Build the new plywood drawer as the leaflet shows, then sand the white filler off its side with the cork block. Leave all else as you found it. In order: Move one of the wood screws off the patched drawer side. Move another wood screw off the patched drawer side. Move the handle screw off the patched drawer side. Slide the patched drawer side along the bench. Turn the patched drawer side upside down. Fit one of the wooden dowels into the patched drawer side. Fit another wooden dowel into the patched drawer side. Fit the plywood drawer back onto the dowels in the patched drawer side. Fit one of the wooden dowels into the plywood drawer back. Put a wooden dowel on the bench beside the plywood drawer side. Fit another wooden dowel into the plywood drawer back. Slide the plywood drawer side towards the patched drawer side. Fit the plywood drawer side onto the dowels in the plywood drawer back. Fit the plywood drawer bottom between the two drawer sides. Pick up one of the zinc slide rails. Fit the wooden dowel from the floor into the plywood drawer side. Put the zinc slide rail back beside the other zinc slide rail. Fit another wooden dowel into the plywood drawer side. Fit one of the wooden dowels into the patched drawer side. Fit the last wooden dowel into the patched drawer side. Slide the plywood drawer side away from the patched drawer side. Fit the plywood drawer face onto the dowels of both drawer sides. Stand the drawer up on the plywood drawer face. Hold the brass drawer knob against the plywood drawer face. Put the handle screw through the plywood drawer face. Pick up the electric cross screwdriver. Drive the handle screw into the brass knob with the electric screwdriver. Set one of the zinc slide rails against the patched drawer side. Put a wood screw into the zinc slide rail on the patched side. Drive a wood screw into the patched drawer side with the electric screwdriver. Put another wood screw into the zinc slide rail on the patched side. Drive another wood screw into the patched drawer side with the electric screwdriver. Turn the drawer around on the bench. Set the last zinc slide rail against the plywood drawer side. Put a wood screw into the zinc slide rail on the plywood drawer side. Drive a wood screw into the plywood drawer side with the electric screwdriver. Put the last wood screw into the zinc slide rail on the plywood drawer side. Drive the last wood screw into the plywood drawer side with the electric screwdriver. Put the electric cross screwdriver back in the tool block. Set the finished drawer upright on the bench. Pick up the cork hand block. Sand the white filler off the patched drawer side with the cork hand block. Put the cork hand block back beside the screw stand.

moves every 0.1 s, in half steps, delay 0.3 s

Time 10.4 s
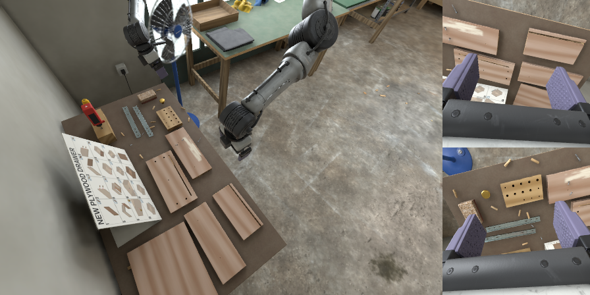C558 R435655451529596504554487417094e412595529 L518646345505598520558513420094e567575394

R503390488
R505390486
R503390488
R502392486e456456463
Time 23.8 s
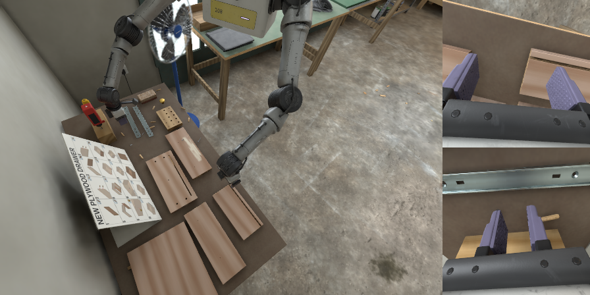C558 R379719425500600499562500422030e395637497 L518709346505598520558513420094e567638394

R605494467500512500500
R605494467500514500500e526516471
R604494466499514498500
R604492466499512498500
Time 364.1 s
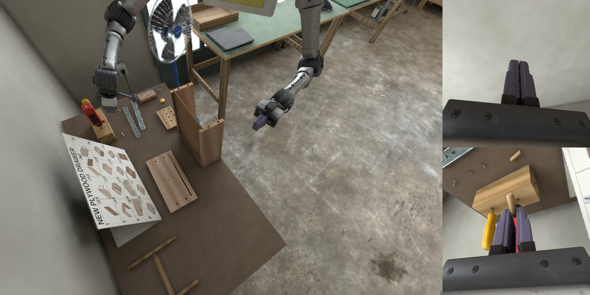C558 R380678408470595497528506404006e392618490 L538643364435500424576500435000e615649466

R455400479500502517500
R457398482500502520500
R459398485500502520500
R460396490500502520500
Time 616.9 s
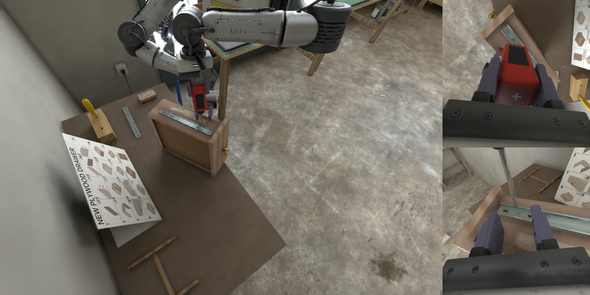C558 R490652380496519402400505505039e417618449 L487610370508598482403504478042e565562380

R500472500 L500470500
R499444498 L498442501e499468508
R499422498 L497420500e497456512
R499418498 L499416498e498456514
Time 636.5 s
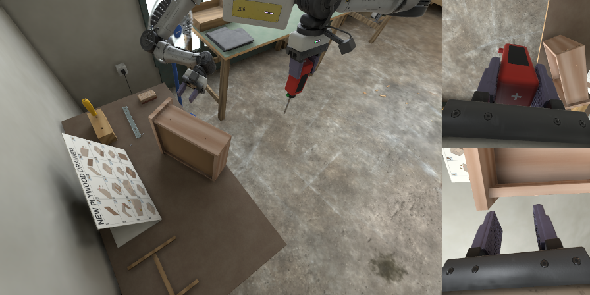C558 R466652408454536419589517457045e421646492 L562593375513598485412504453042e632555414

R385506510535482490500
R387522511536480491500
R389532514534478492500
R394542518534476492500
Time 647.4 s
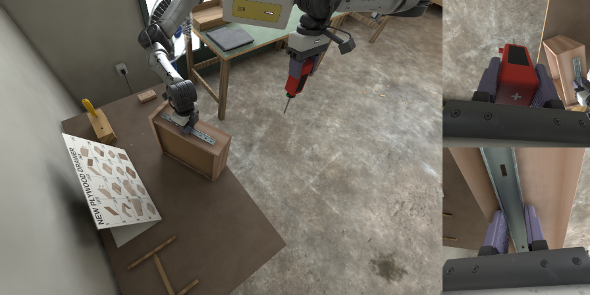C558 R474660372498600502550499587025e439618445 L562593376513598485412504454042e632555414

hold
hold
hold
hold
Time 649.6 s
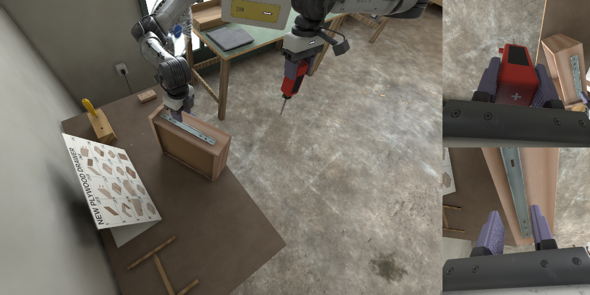C558 R468641372498600502552499585038e435610443 L556593373513598484410504456042e628555411

B523482456
B505496464
B497501476
hold
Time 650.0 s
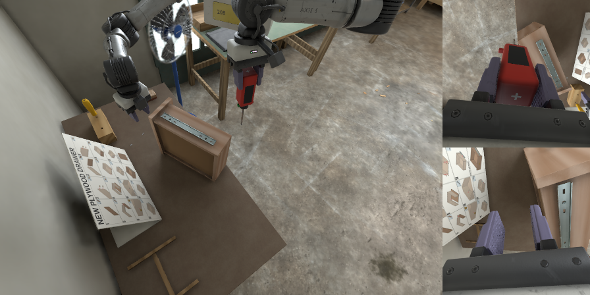C558 R430640371498600502563500577038e409610446 L517593360510598483405504468042e596555389

hold
hold
hold
hold
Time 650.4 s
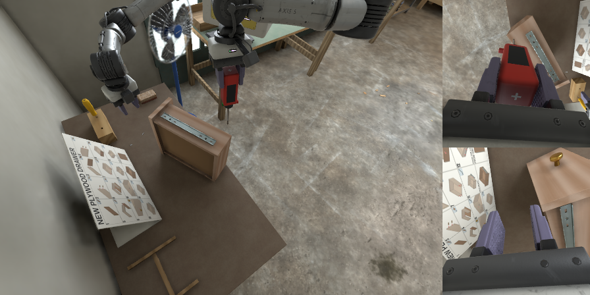C558 R423640377499600502568499574038e403610454 L510593361509598482404504474042e586555384

hold
hold
hold
R500502500 L500500500
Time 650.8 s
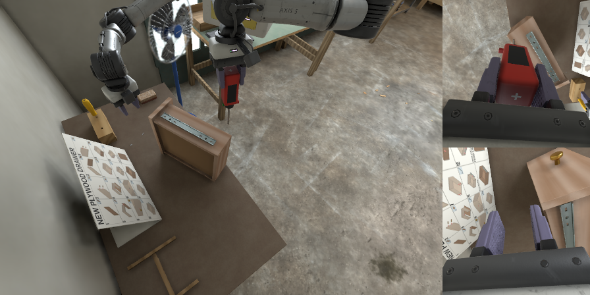C558 R424641377499600502568499574038e404610454 L510593361509598482404504474042e586555384

R500512500e500512500 L500510500e500512500
R500528500e500528500 L500526500e500528500
R500540500e500540500 L500538500e500538500
R500538500e500538500 L500536500e498538501
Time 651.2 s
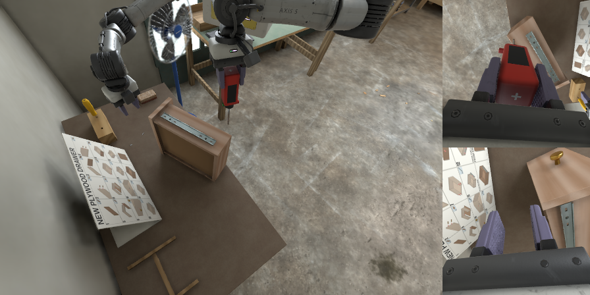C558 R424641377499600502568499574038e404610454 L510593361509598482404504474042e586555384

R500526500e500528500 L500524500e498528501
hold
R499500498
hold
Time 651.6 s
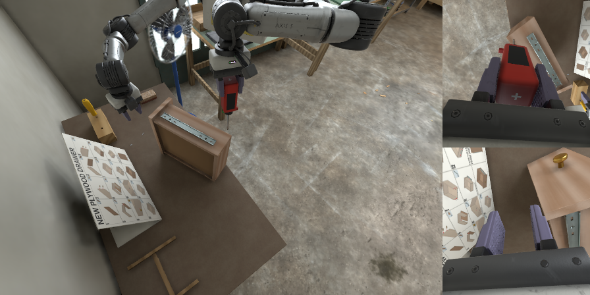C558 R424649377499600502568499574038e404617454 L510601361509598482404504474042e586562384

hold
hold
R496516508500486500492
R491536519500470500500
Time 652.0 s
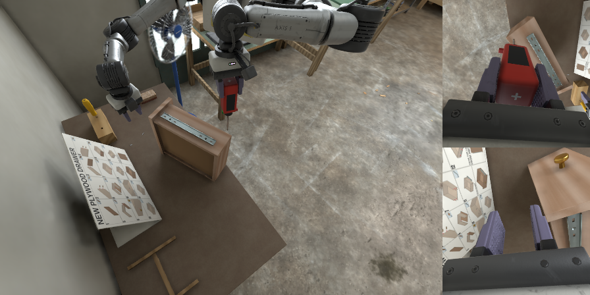C558 R424649377499600502568499574038e404618454 L510601361509598482404504474042e586564384

R484558532500454500500
R480572540499442498500
R478580544500434497500
R479580543500434497500
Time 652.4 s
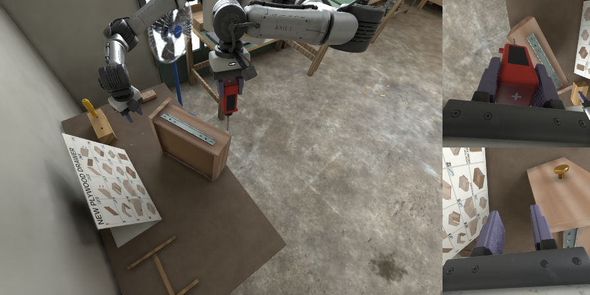C558 R422654380498600502556499583035e402620456 L510602361509598482404504474042e586564384

R479578543500434500500
R479578543500434500500
R478580544499434498500
R476580542499434498500
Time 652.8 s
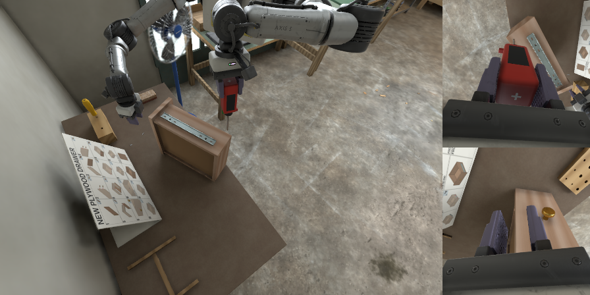C558 R418671389499600502511499599030e397626466 L510602361509598482404504474042e586564384

R476580542499434498500
R479578543500434500500
R479578543500434500500
R479578543500434497500
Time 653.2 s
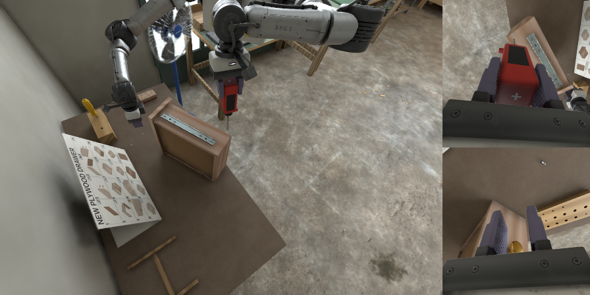C558 R414686397499600501468499595030e393631476 L510602361509598482404504474042e586564384

R476578542500434497500
R478576541499436498500e493510525
R483562535498448501500
R488544524500462500500
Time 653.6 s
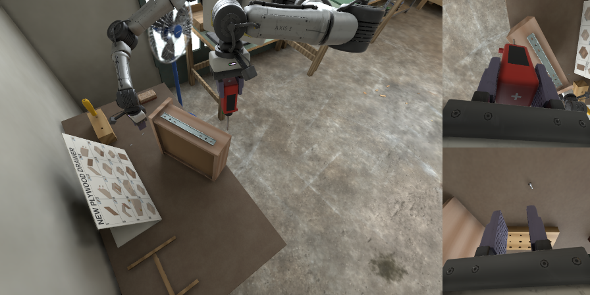C558 R408706408500600501423499564030e391635483 L510602361509598482404504474042e586564384

R494524512500480500500
hold
hold
R500498500500500500500
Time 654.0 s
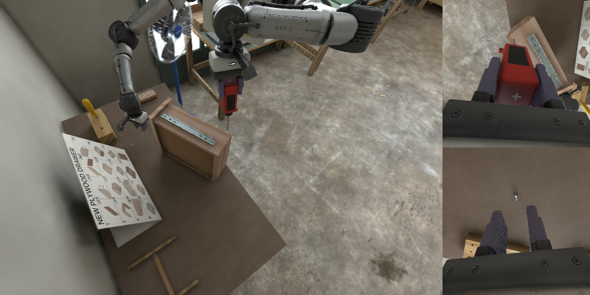C558 R405718415500600501406500534030e391637487 L510602362509598482404504474042e586564384

R500502500
R499518498
R499536498500498500500
R500540500
R500536500499498498500
R500528500
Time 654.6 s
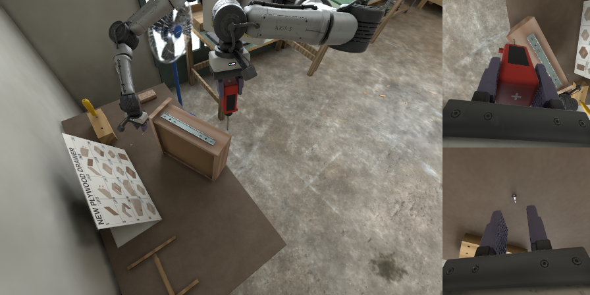C558 R405719415500600500406500533030e391638487 L510602361509598482404504474042e586564384

R500522500
R500514500
hold
hold
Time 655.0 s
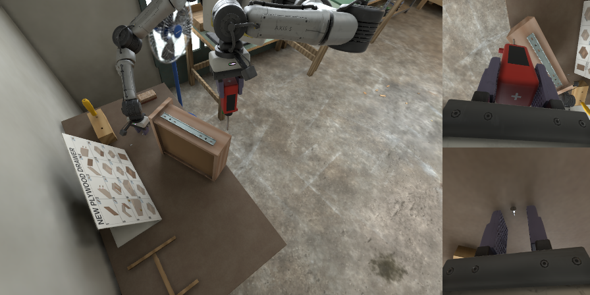C558 R405727415500600500405500531030e394642486 L510602361509598482404504474042e586564384

R500500500500500500496
hold
hold
hold
R499500498500500500496
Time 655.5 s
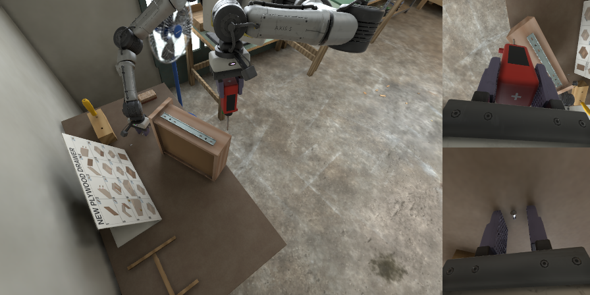C558 R405729415500600500405500531030e395643486 L510602361509598482404504474042e586564384

hold
R502500499500500500496
hold
R502500499500500500496
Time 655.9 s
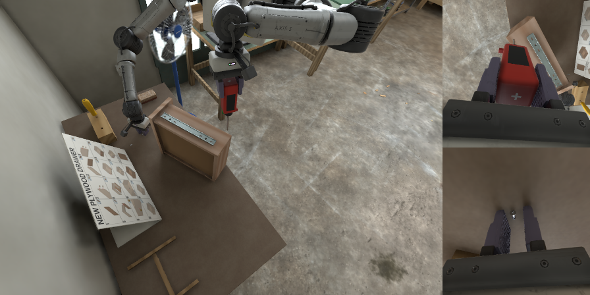C558 R405729415500600500405500531021e395643486 L510602361509598482404504474042e586564384

hold
R499500498500500500497
hold
R499500498500500500497
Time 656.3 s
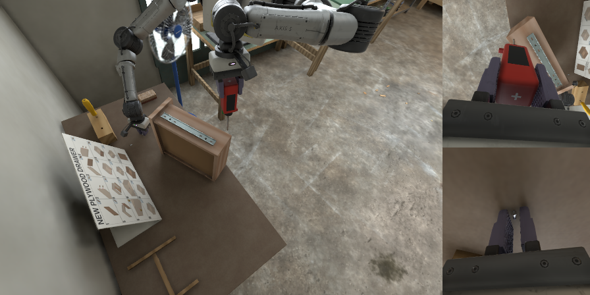C558 R405729415500600500405500531013e395643486 L510602361509598482404504474042e586564384

hold
R500500500500500500497
hold
hold
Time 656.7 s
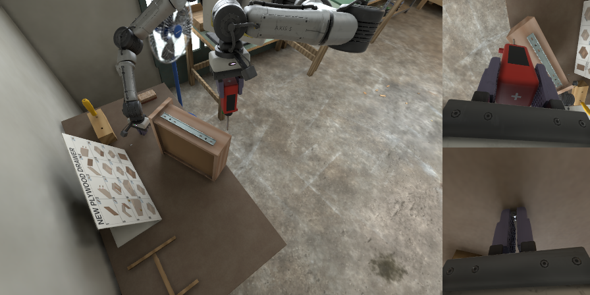C558 R405729415500600500405500531007e395643486 L510602361509598482404504474042e586564384

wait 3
R502502499
hold
hold
R502488499 L494494499500486500500
R502470499 L486490498501468502500
R502446496 L478486497500450503500
R507428492 L472484496501438504500e461486501
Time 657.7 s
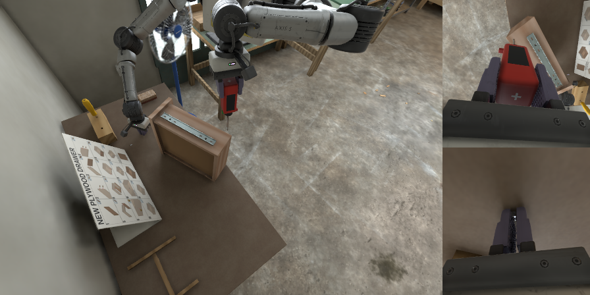C558 R405729415500600500405500532006e395643486 L510602361509598482404504474042e586564384

R513412488 L470482497501432504500e458482504
R520402483 L470482497501430504500e458486504
R521400482 L469482498501430504500e459488505
R521400482 L469484498501430504500e459488505
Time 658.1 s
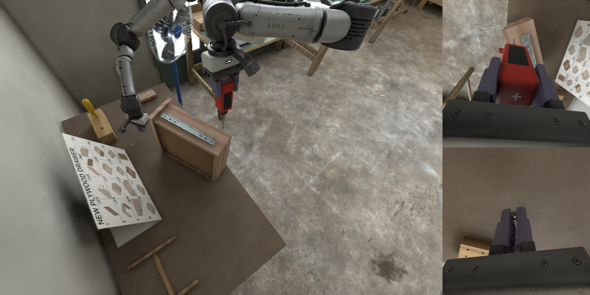C558 R406718414500600500405500532006e391638487 L506599361512598487418503443042e580562384

R520400483 L470486497500434503500e462490506
R520400483 L475492496500442503500e469492505
R523400483 L482510499501462502500
R523398483 L492524499501484502500
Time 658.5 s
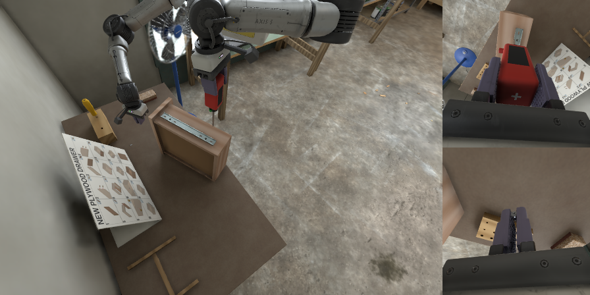C558 R410697410500600500405500532006e387630486 L500596361514599495457501410042e571559385

R521398482494498499500 L498520501
R522400479487494499500 L500506500
R521400477477490499500 L500498500500500500500
R523404473470486500500
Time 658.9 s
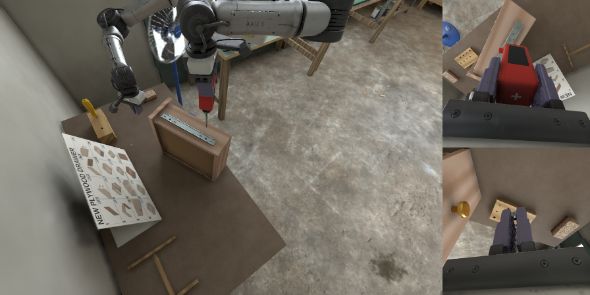C558 R414678407500600500405500532006e385622483 L496597360514599499485502401042e567560385

R536426468463484500500 L500498500
R558452460458482501500
R577480453457482499500e510510483
R590498447457482499500
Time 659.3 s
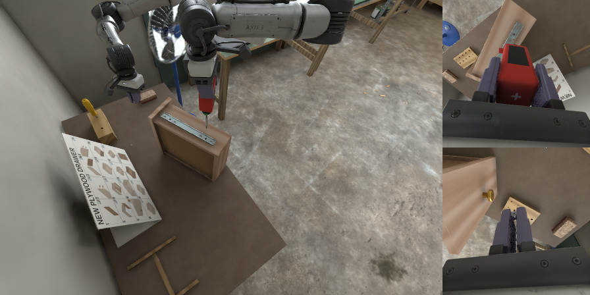C558 R419654402501599484403505525006e383615483 L496599360514599500486502401042e567560385

R594506446457482499500
R596508445457482499500
R596508445457482499500
R595506447458482501500
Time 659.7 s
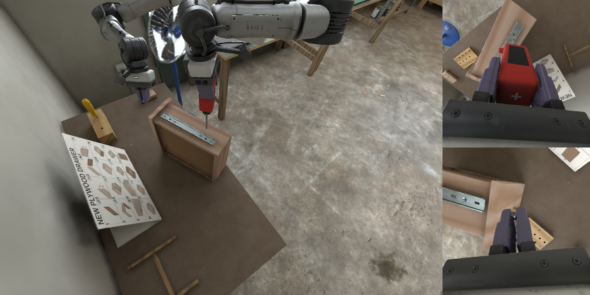C558 R434647393504589455401510509006e385617479 L496599360514599500486502401042e567561385

R595506447458482501500
R597506446457482499500
R597506449457482499500
R597506449457482499500
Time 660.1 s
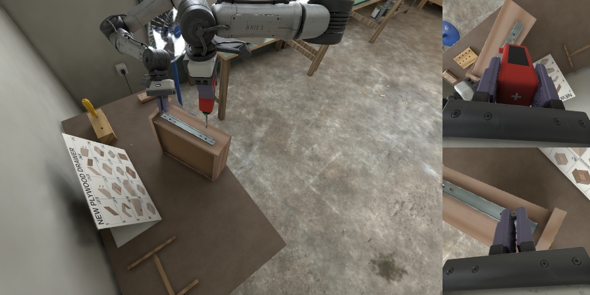C558 R455649381512571431401510493006e393626472 L496599360514599500486502401042e567560385

R597504449457482499500e570564474
R593504451458484501500
R576504462466486500500
R554504473474490499500
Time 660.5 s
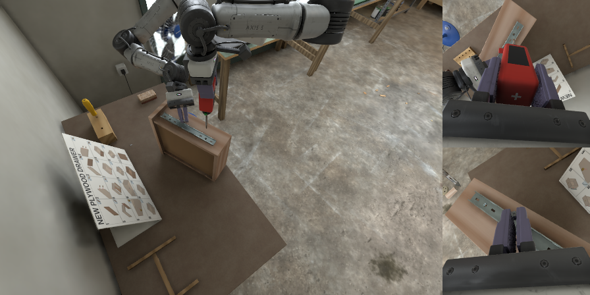C558 R475649370523547415403506477006e404637464 L496599360514599500486502401042e567561385

R527504485487494499500
R509504496
hold
hold
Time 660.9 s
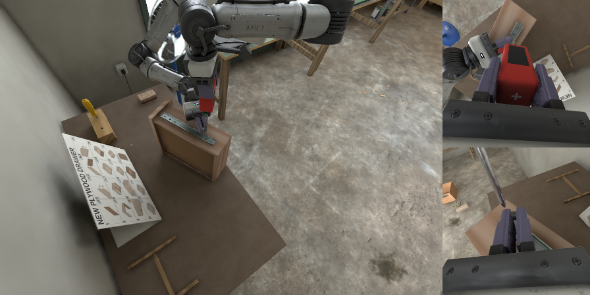C558 R492649362532525409406499466006e417647460 L496599360514599499486502401042e567560385

L500500500500496500500
R500500500 L497502500500492500500
L497502500500492500500
L497502500500494500500
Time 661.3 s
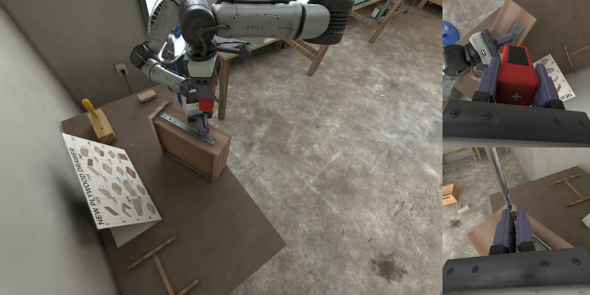C558 R493650361533523409406498465006e418648459 L496599360514599499485502401042e567560385

hold
hold
hold
L498498501
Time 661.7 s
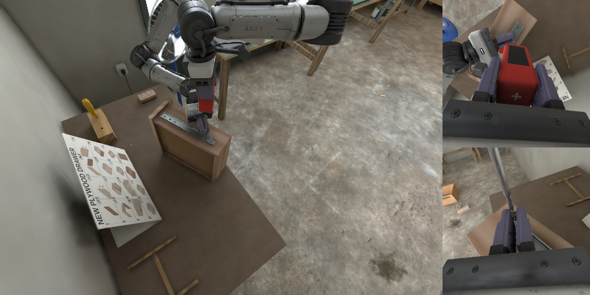C558 R493650361533523409406498465006e418648459 L495600360514599500491502400042e567561385

L497500502
hold
L500500500
hold
hold
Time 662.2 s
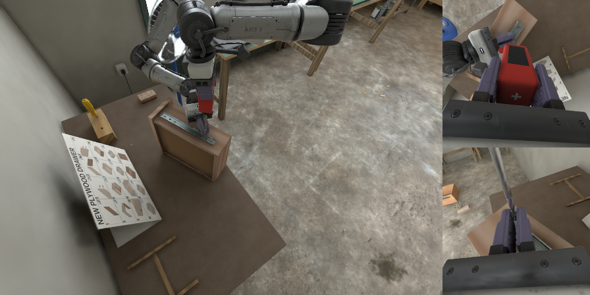C558 R493650361533523409406498465006e418648459 L495600360514599500491502400042e566561385

L500500500500498500500
L500500500500494500500
L500502500500490500500
L500502500500486500500
L500502500500484500500
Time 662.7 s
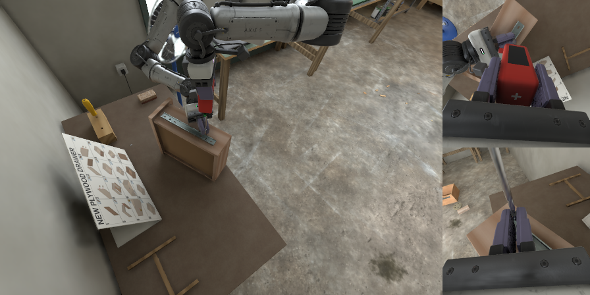C558 R493650361533523409406498465006e418648459 L495601361514599500492502400042e566561384

L500502500500486500500
L500502500500490500500
L500500500
hold
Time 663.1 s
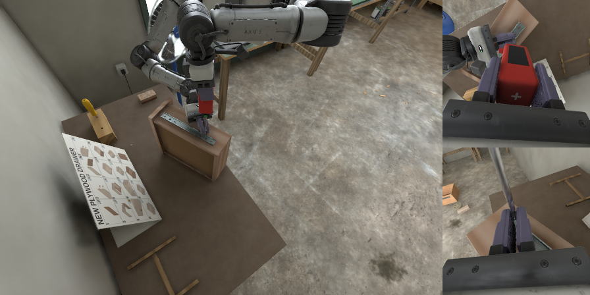C558 R493650361533524409406498465006e418648459 L495601361514599502501502400042e566562384

hold
R500498500499500498514
hold
hold
hold
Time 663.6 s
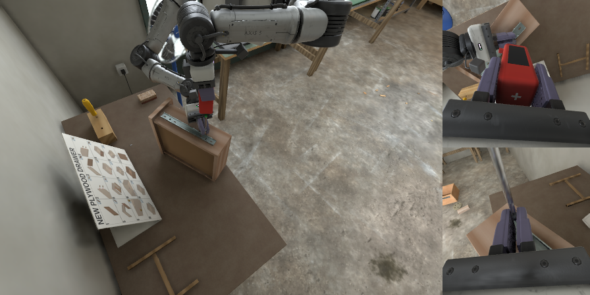C558 R493650361533524409406498465006e418648459 L495602361514599503506502400042e566562384

hold
hold
hold
hold
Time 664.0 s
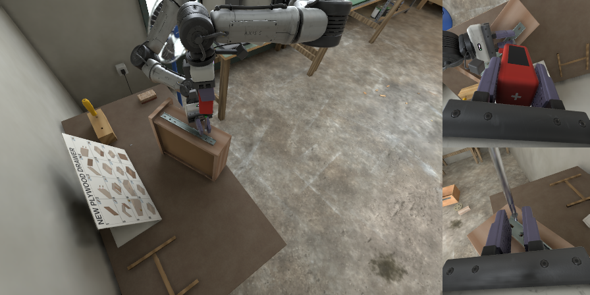C558 R493650361533523409406499465020e419648460 L495602361514599503505502400042e566562384

R493500515498500501520
R488502531 L500500500
R484504539 L500512500
R488502534 L502522499
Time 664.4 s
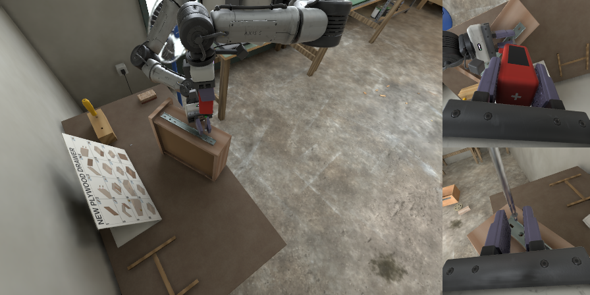C558 R493650362533523409406499465020e419648460 L495602361514599503505502400042e566562384

R493498520 L504528499
L504528499
L502524499e503506498
L499516498
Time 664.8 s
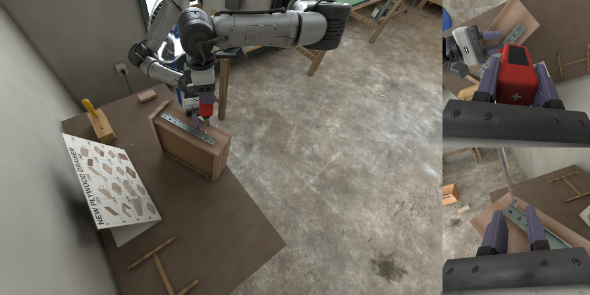C558 R490650369533522408406498465032e414650465 L495605361514599503506502400042e567563384

hold
L500502500
hold
L500498500
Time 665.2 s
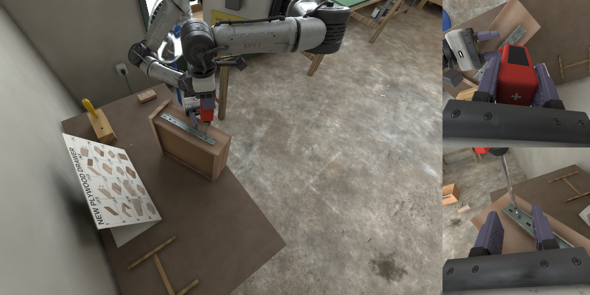C558 R490650369533522408406498465040e414650466 L496610361514599503506502400042e568565383

hold
L497500500
L496504501
L497506500
L499508498
L500504500
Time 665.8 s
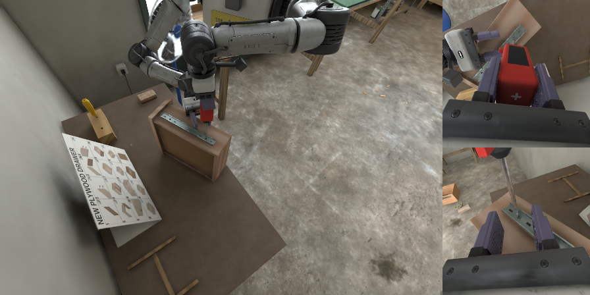C558 R490650369533522408406498465040e414650466 L495611361514599503505502400042e568566383

L500500500
hold
hold
hold
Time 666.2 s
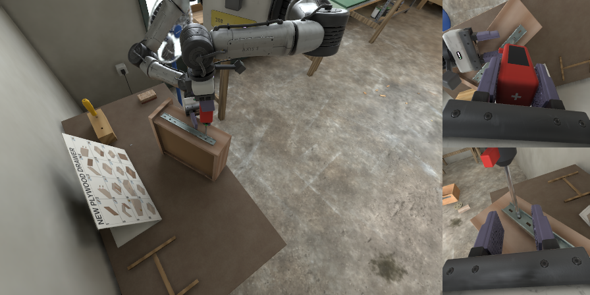C558 R490650369533522408406498465040e414650466 L495612361514599503505502400042e567567383

L499500498
hold
L500502500
L500500500
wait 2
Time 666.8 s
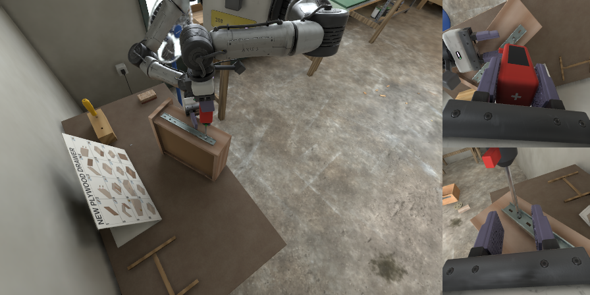C558 R490650369533522408406498465040e414650466 L495613361514599503505502400042e567567383

hold
L500496500
hold
L498496501
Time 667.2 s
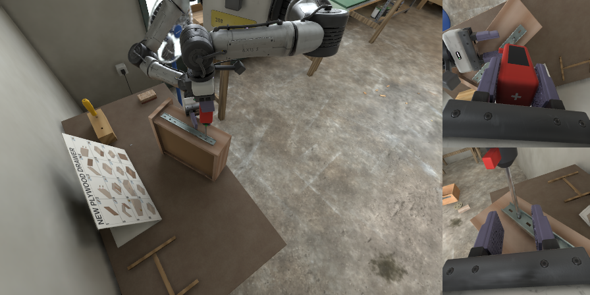C558 R490650369533522408406498465040e414650466 L495613361514599503505502400042e567567382

L498498501
L500500500
hold
hold
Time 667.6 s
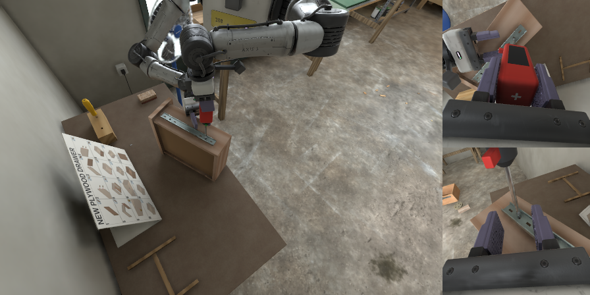C558 R490650369533522408406498465040e414650466 L495613361514599503505502400042e567567383

L500498500
hold
L500498500500502500500
L500500500498508501500
L499502498498516501500
L499500498500530500500
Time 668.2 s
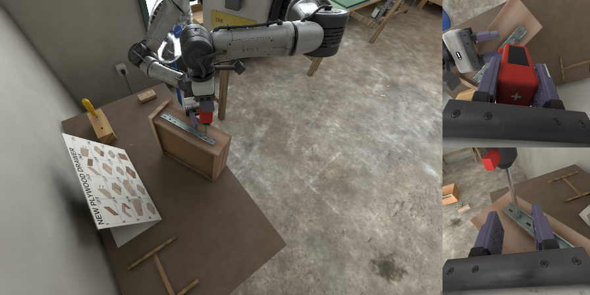C558 R490650369533522408406498465040e414650466 L495613361514599503505502400042e567567382

L499498498500538500500
L499498498498526501500
hold
L499498498500502500500
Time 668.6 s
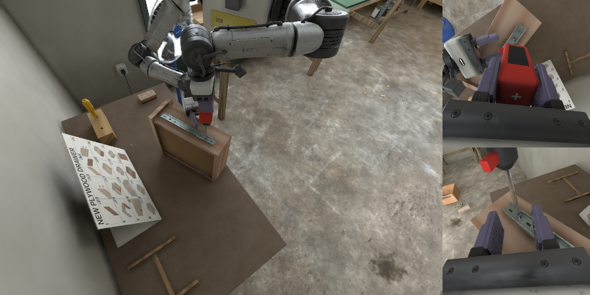C558 R490650369533522408406498465040e414650466 L495613361514599500489501401042e567568382

hold
L500498500
L500498500500504500500
L502498499498526501500e503494500
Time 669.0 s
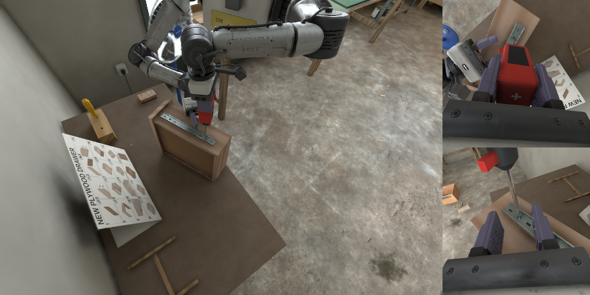C558 R490650369533522408406498465040e414650466 L495613360513599498481501402042e568568382

L502500499498546501500
L502498499498536501500
L500498500500514500500
hold
